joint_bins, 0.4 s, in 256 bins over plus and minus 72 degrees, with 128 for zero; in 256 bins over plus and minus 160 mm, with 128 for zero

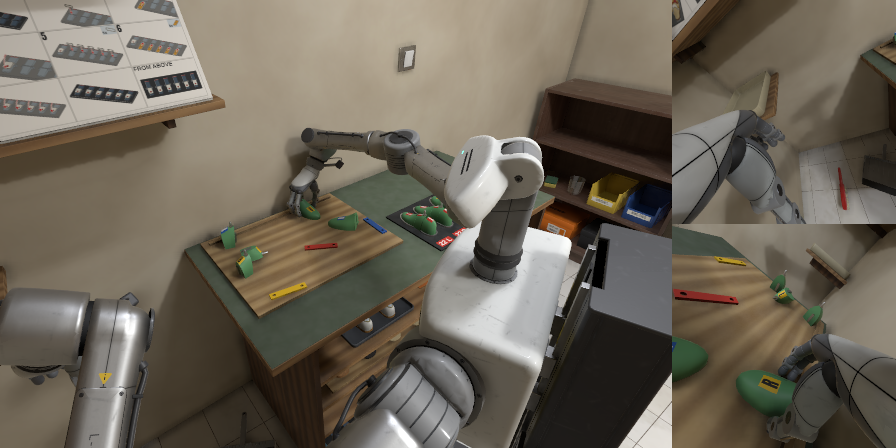R joints 80 56 -85 42 139 -74 -80, 749 -424 31, 0 0 -100, 28 96 0, 59, tips 13 13 134, 26 88 135, 7 88 136, -11 43 71. L joints 28 79 9 129 78 -97 44, 520 429 250, 0 0 -100, -100 0 0, 104, tips 9 10 133, 25 -112 135, 7 -113 135, -11 -113 131. Torso joints 587. Base. Camera -2 511 761, 46 -69 -56, -84 -54 -3

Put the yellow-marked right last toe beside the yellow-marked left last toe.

128 128 128 128 128 128 128 108 129 132 128 128 123 128 128 122 128 128 128 128 128 128 128 128 128 128 128 255 128 128 128 128 128 128 128 128 128 128 128 128 128 128 128 128
